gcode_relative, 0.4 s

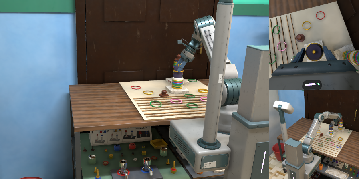R 693 -18 160, 9 49 -87, 99 -16 1, 65. Base. Camera -997 682 599, 92 -23 -31, -23 -97 3

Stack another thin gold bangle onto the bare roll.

G91 G1 X0.3 Y0.4 Z-33.0 A0.0 B0.0 C0.0 S57.3
